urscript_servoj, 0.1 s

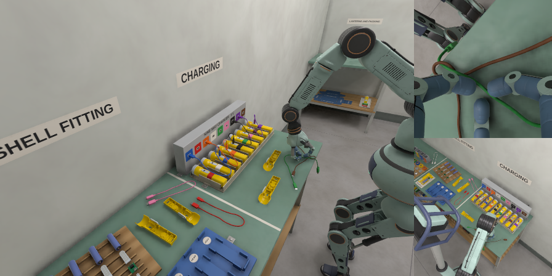R joints -18 40 107 -2 46 4, 342 125 1, -35 -10 -93, 90 25 -36, 16, tips 0 -18 133, 14 6 130, -14 6 130. Torso joints 268. Base. Camera 194 1087 679, 52 -67 -53, -81 -59 -4
servoj([-0.3110, 0.7033, 1.8748, -0.0389, 0.7990, 0.0779])
rq_move(226)
set_thumb([0.000, -0.018, 0.133])
set_index([0.014, 0.006, 0.130])
set_middle([-0.014, 0.006, 0.130])
set_torso([0.268])
set_base([0.000, 0.000, 0.0000])

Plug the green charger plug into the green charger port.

servoj([-0.3112, 0.7151, 1.8716, -0.0388, 0.7974, 0.0777])
rq_move(235)
set_thumb([0.000, -0.013, 0.133])
set_index([0.012, 0.007, 0.133])
set_middle([-0.012, 0.007, 0.133])
